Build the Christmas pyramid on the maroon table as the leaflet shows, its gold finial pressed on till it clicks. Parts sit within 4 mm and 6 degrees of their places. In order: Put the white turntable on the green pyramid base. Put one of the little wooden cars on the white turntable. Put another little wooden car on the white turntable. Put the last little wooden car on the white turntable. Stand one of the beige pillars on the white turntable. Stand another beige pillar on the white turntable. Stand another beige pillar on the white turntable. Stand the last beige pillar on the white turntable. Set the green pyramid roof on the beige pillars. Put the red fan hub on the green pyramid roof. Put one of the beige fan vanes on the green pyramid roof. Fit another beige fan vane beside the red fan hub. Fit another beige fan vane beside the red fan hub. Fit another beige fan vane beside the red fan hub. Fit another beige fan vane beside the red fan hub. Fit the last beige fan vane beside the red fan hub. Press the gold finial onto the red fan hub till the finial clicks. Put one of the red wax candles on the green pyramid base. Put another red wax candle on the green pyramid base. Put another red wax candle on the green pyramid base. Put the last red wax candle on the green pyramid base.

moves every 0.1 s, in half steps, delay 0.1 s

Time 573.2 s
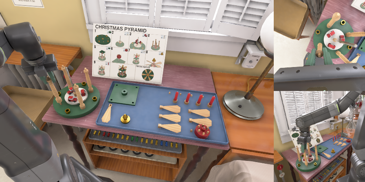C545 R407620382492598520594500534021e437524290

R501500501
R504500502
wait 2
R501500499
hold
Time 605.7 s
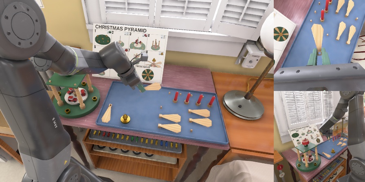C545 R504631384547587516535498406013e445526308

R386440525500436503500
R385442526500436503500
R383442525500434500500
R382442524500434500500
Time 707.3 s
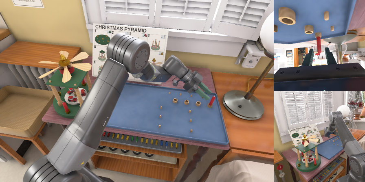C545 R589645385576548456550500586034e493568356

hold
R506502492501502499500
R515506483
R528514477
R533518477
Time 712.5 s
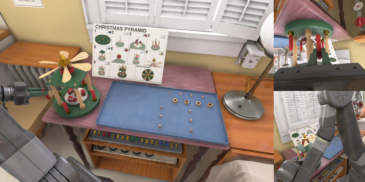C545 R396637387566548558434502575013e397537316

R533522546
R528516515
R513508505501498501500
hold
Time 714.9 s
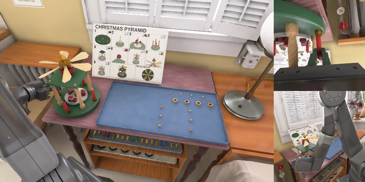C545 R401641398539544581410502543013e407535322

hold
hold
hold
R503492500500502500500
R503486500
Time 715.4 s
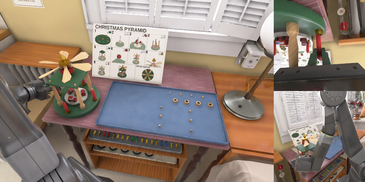C545 R402641398540545580410502543013e408534322

hold
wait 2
R503498500
R503498500501500499500
R501502499504498499500
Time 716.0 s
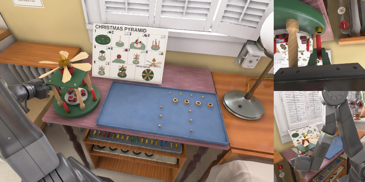C545 R402639399540545580410502544013e409534321

R496506498510498499500
R497508500
R499508499
R501508499
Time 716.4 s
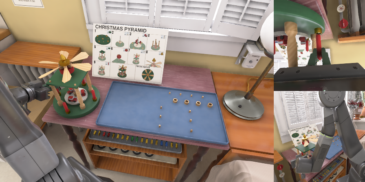C545 R401640399540541582410501543013e406535323

R501510499
R503510500
R503508500
R501508499
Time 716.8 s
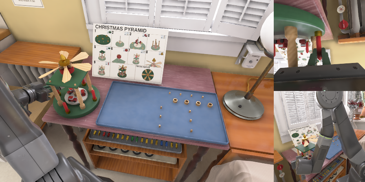C545 R401642399540541582410501543013e405536325

R501510499
hold
hold
hold
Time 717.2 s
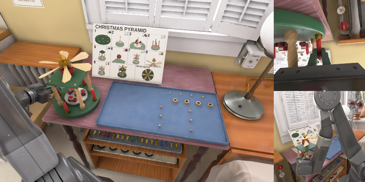C545 R401644399540541582410501544013e404537326

hold
hold
R504500499
hold
hold
R501500499
hold
hold
hold
R501498499500500500509
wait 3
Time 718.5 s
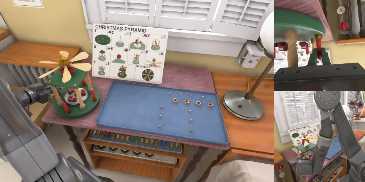C545 R401644399540541582410501543013e404537326

hold
hold
R500498497
R495494480
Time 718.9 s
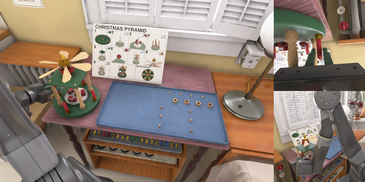C545 R401644398540541582410501543022e404537326

R485488467500498497500
R475484479497494489500
R466482505494490476540
R454482541488486459540
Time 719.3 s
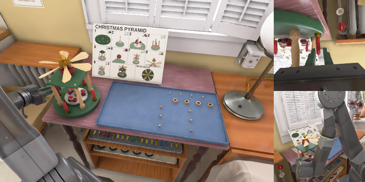C545 R398642394540540583409505541022e403536322

R444482566485480446540
R440484579483478439540
R441484578485480440535
R453488564487484452500
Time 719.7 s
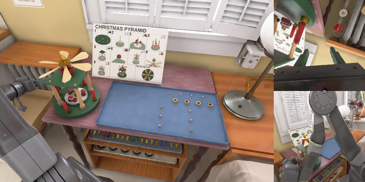C545 R384638409543532584415547525074e396541327

R469490543490488466500
R484494521495492483500
hold
hold
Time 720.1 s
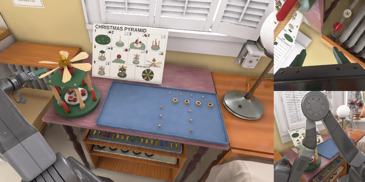C545 R378637417543528586426566516080e392546332

hold
hold
hold
hold
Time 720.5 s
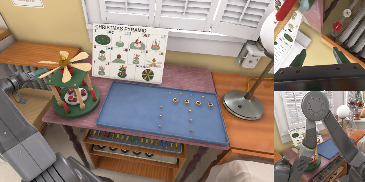C545 R378637417543528586426565516080e392546332

hold
hold
hold
hold
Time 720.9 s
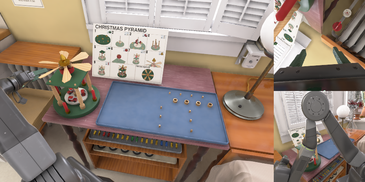C545 R378637417543528586426565516080e392546332

done
